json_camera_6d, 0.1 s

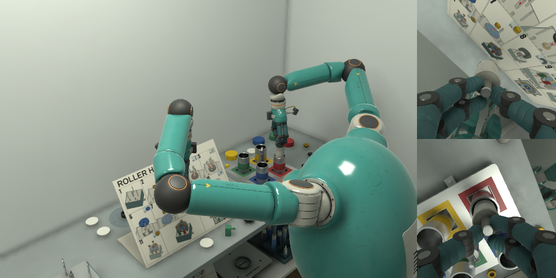R 282 9 1666, 9 91 41, 28 37 -89, 3, tips 0 -10 145, 12 12 147, -12 8 145. L -75 128 1300, 2 89 46, 12 -46 88, 3, tips 0 11 145, 12 -11 147, -12 -6 145. Base. Camera 979, -4 -89 -46
{"right": {"position": [0.282, 0.009, 1.666], "rotation": [0.956, -0.191, 0.222, 0.279, 0.371, -0.886], "gripper": 0.003, "thumb": [0.000, -0.010, 0.145], "index": [0.012, 0.012, 0.147], "middle": [-0.012, 0.008, 0.145]}, "left": {"position": [-0.075, 0.128, 1.300], "rotation": [-0.992, -0.035, 0.117, 0.120, -0.461, 0.879], "gripper": 0.003, "thumb": [0.000, 0.011, 0.145], "index": [0.012, -0.011, 0.147], "middle": [-0.012, -0.006, 0.145]}, "base": [0.000, 0.000, 0.000]}

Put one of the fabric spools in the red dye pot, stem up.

{"right": {"position": [0.282, 0.032, 1.678], "rotation": [0.956, -0.191, 0.222, 0.280, 0.370, -0.886], "gripper": 0.000, "thumb": [0.000, -0.006, 0.144], "index": [0.012, 0.007, 0.145], "middle": [-0.012, 0.008, 0.145]}, "left": {"position": [-0.075, 0.128, 1.300], "rotation": [-0.992, -0.035, 0.117, 0.120, -0.460, 0.880], "gripper": 0.000, "thumb": [0.000, 0.007, 0.143], "index": [0.012, -0.003, 0.144], "middle": [-0.012, -0.007, 0.145]}, "base": [0.000, 0.000, 0.000]}
